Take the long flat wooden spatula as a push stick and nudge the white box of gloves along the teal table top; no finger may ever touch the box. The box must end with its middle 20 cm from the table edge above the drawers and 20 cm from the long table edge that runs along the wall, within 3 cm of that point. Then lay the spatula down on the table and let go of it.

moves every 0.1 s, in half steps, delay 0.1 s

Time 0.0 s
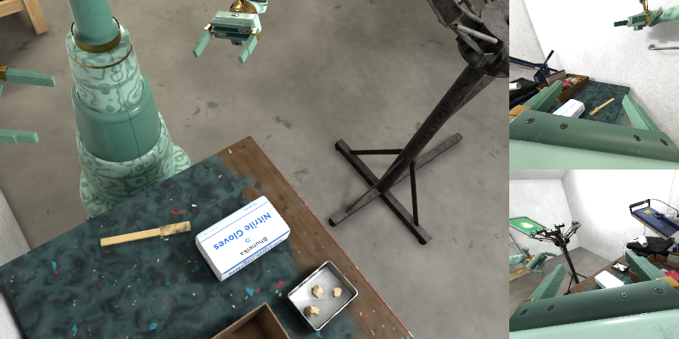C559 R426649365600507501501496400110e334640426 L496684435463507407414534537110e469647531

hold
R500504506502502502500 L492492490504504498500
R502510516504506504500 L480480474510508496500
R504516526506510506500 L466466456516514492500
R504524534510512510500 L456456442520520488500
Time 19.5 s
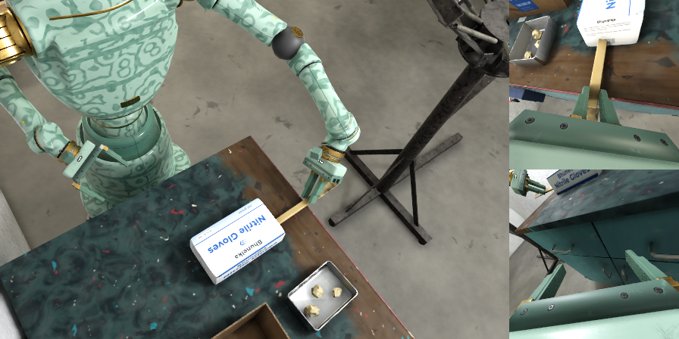C559 R428781401582546467453521414110e334734468 L561762384470572437447543573019e543711482

L448498478
L448498478
L448498476
L448498476
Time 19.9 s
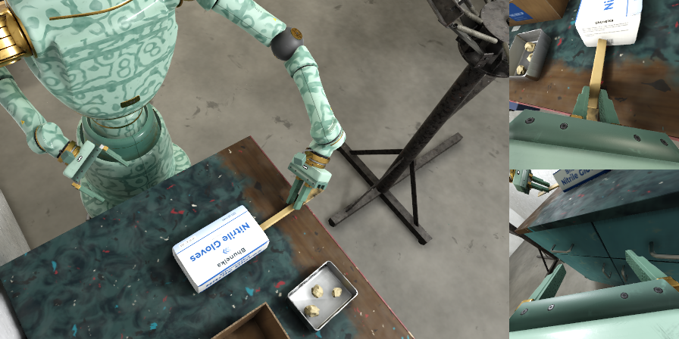C559 R428781401582546467453521414110e334734468 L552762380470572437447543574019e542712481

L450498478
L450498478
L450498478
L448498478
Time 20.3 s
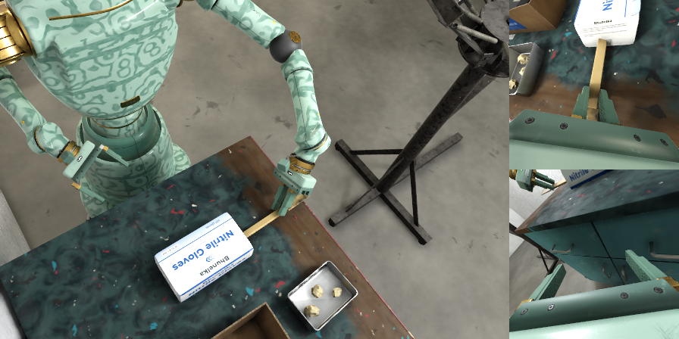C559 R428781401582546467453521414110e334734468 L541762374470572437447543574019e541713479

L450498476
L450498476
L454498480
L460498484
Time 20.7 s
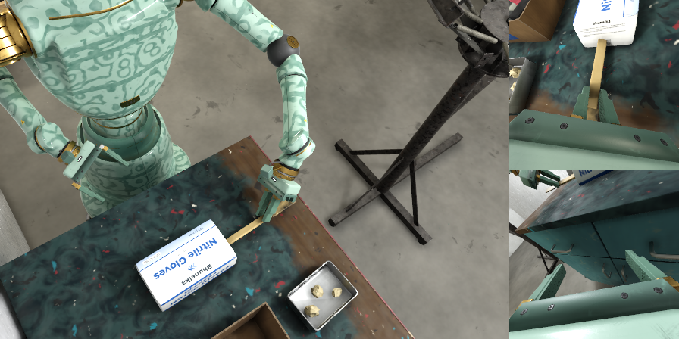C559 R428781401582546467453521414110e334734468 L531762369470572437447543574019e539714475

L470498488
L478498490
hold
hold
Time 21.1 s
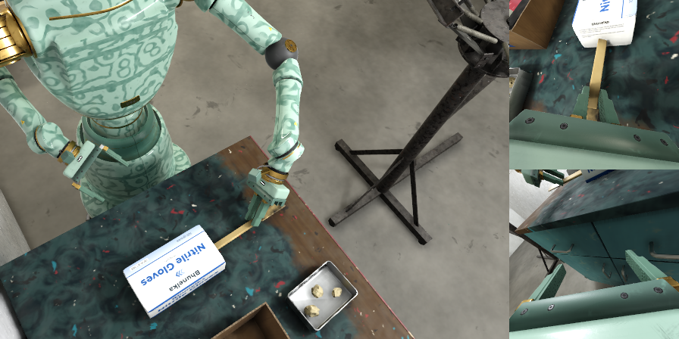C559 R428781401582546467453521414110e334734468 L525762366470572437447543574019e539714473

L498500500
hold
hold
hold
L512500502500502500500
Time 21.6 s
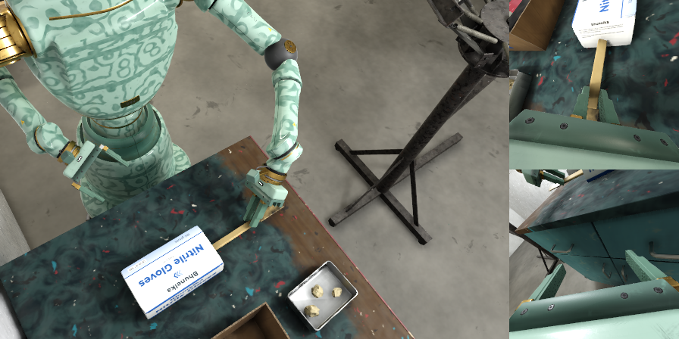C559 R428781401582546467453521414110e334734468 L525762366470572437447543574019e538714473

L524500500500506500500
L534500488500508500500
L538500476500508500500
L536498468500508500500
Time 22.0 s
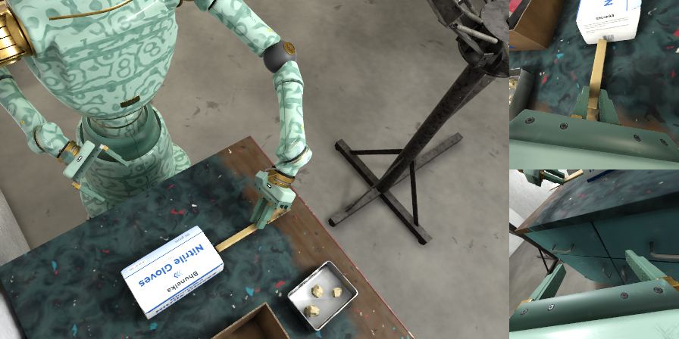C559 R428781401582546467453521414110e334734468 L532762363465572439452542577019e536714468

L528498466500508498500
L516498468500508498500
L504500472500508500500
L490500480
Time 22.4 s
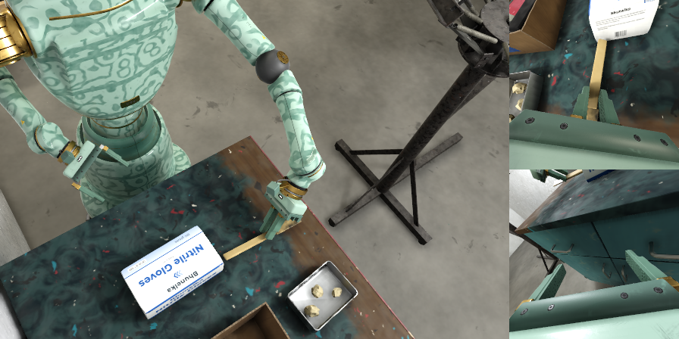C559 R428781401582546467453521414110e334734468 L535762357462572441457542580019e530712456

L482498488500502498500
L478496490
L472498488
L464500484
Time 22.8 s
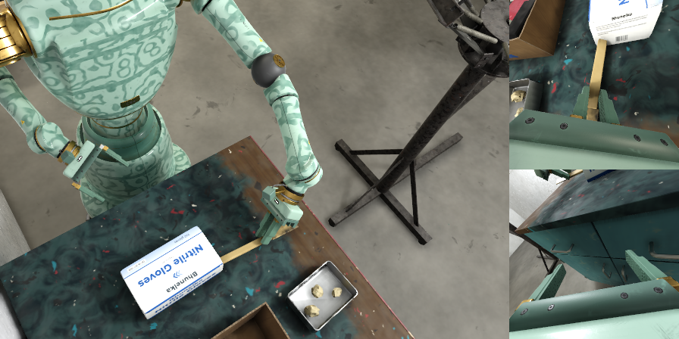C559 R428781401582546467453521414110e334734468 L531762355462572442457542580019e529711455

L458498482
L456498482
L456498482
L454498482
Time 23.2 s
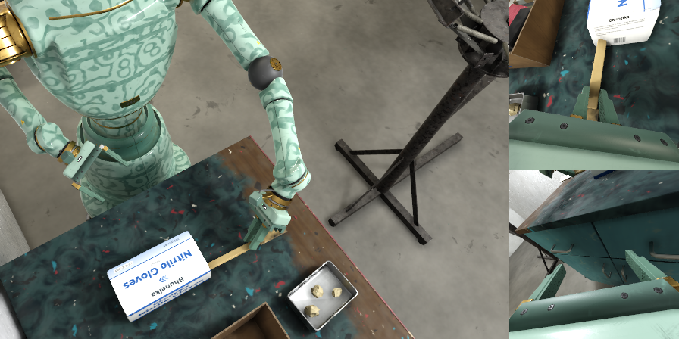C559 R428781401582546467453521414110e334734468 L522762350462572442458542580019e526712452

L456498480e488496486
L456498480e486494484
L456498480
L456500482
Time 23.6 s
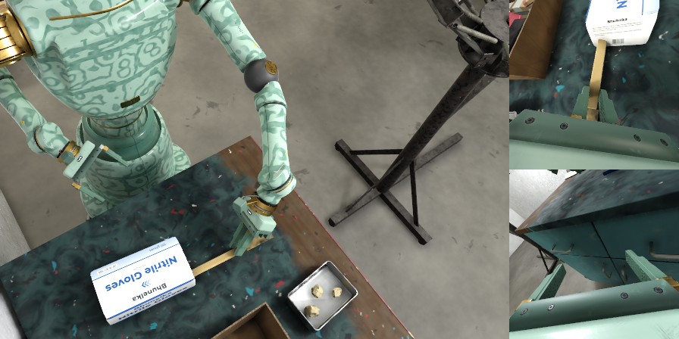C559 R428781401582546467453521414110e334734468 L512762345462572442458543580019e523711449

L456498482
L458498482
L458498480
L458500480
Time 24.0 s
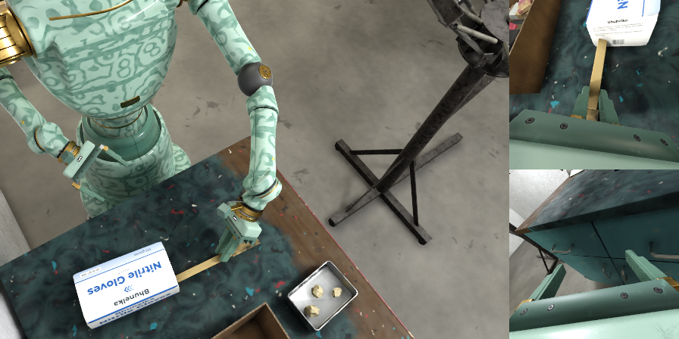C559 R428781401582546467453521414110e334734468 L505762341462572442458542580019e519711445

L458498482
L460498484
L466498486
L474498488
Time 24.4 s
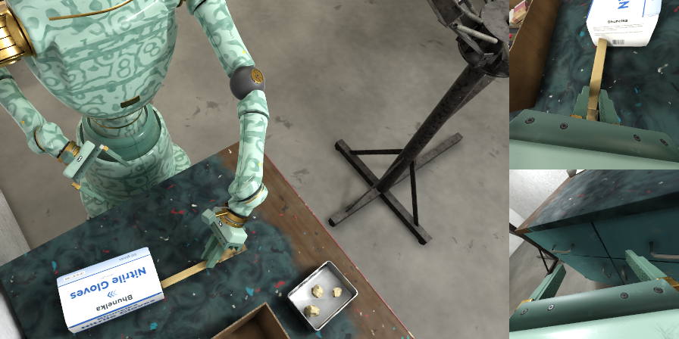C559 R428781401582546467453521414110e334734468 L497762338462572442458542580019e514711441

L482498492
L490498498
hold
hold
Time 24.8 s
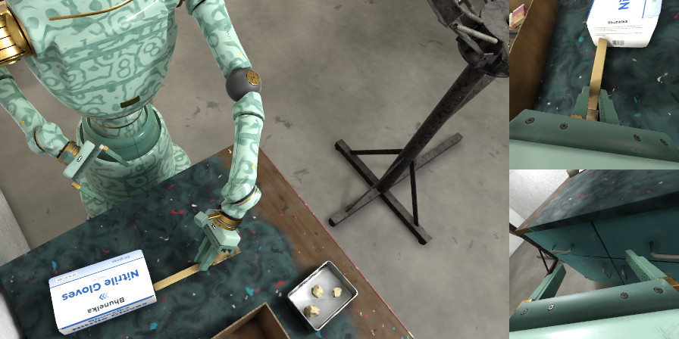C559 R428781401582546467453521414110e334734468 L494762336462572442458543580019e513711440

L500500500
hold
hold
L506500508504494506500
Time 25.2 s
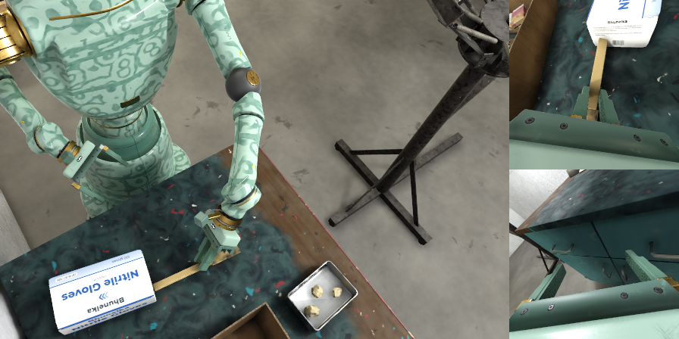C559 R428781401582546467453521414110e334734468 L494762336462572442457542580019e512711440

L514500518510488510500
L520500524516484514500
L520500526520482516500
L516504524520480518500
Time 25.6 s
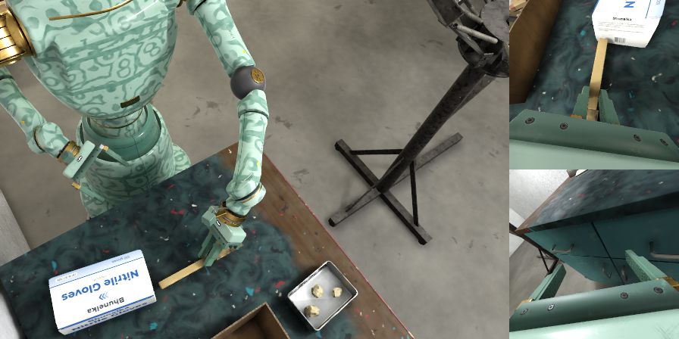C559 R428781401582546467453521414110e334734468 L498762341461574445445529578019e516711443

L512506520520480518500
L510510516522480518500
L508510512522480518500
L504510508518482516500
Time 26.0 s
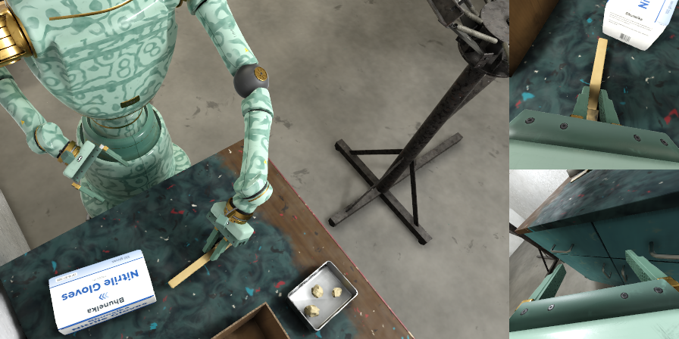C559 R428781401582546467453521414110e334734468 L500764344458576450431509572019e517711443

L502512506514486512500
L500512502508492506500
L498512500
L500510500
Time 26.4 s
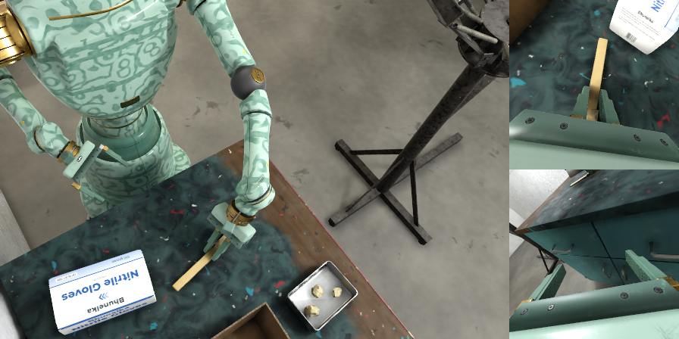C559 R428781401582546467453521414110e334734468 L500767345457577453426500567019e515711442

L500506502
L500504502
hold
hold
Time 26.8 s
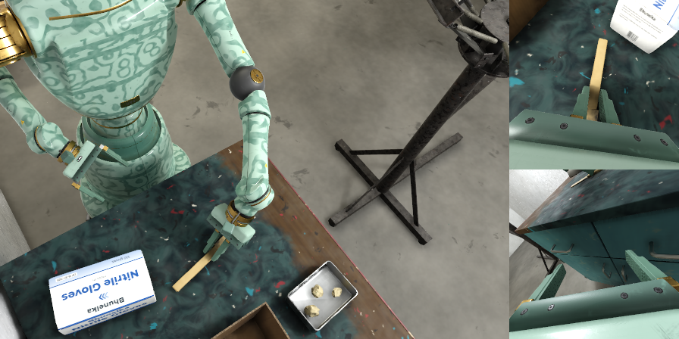C559 R428781401582546467453521414110e334734468 L500767345457577452426500567019e515711442

L500500500
hold
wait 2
L500498500500500500533
hold
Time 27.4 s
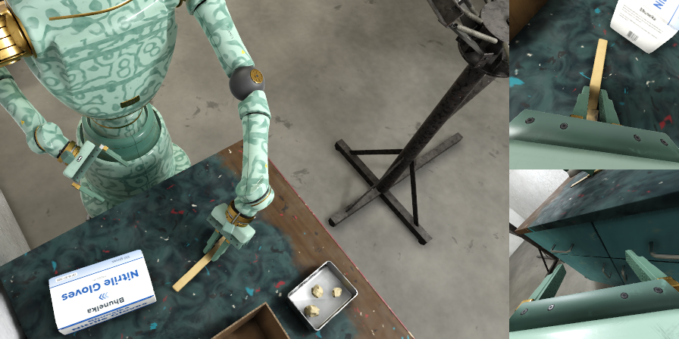C559 R428781401582546467453521414110e334734468 L500767345457577452426500567030e515711442

hold
hold
L500494502
L502482502
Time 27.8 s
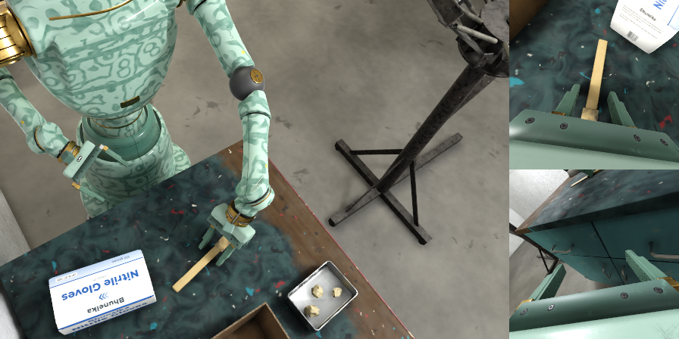C559 R428781401582546467453521414110e334734468 L500767345457577452426500567052e515711442

L506464506
L512440514
L520424524500500500540
L530420532500500500540
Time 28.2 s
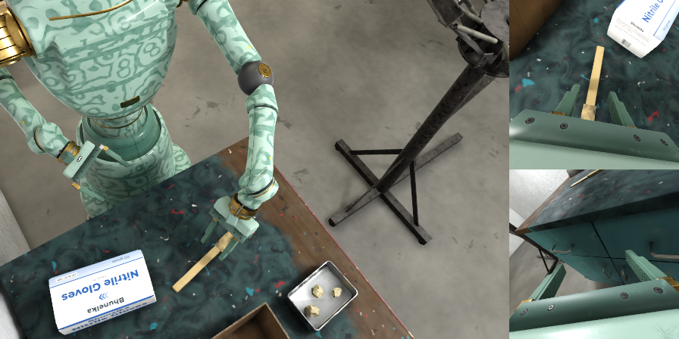C559 R428781401582546467453521414110e334734468 L503755348458577452425500567053e523707446

L534430536500500502540
L532446534500500502525
L524466528
L512482514
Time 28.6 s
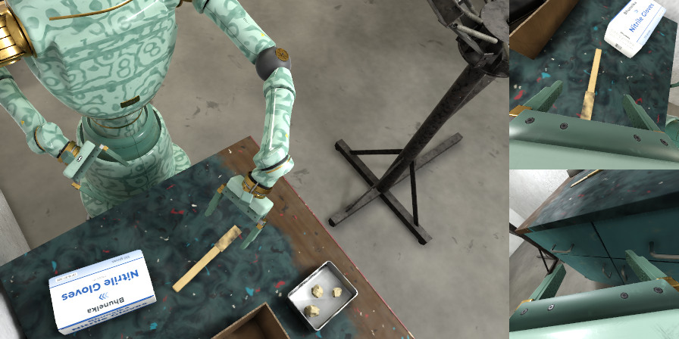C559 R428781401582546467453521414110e334734468 L509743355458577452425500566109e532703454

hold
hold
hold
hold
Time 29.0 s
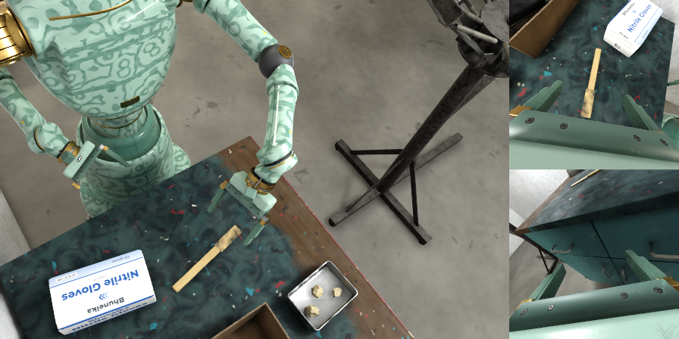C559 R428781401582546467453521414110e334734468 L509743355457577452425500566109e533702454

hold
hold
hold
hold
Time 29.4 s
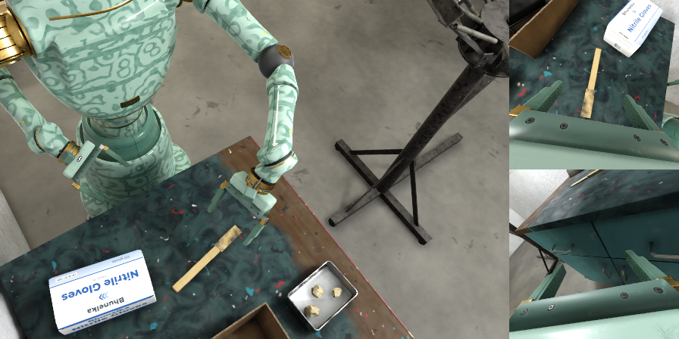C559 R428781401582546467453521414110e334734468 L509743355457577452425500566109e533703454

hold
hold
hold
hold
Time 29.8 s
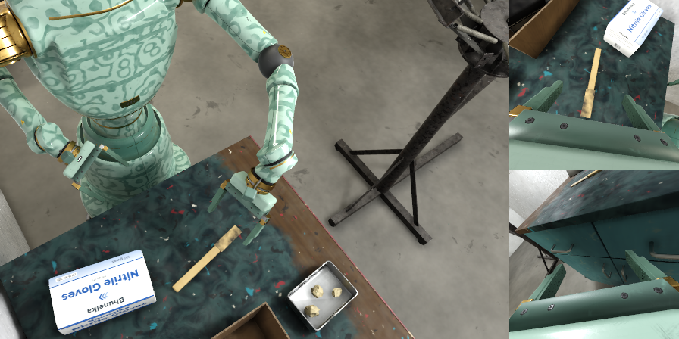C559 R428781401582546467453521414110e334734468 L509743355457577452425500566109e533703454

done
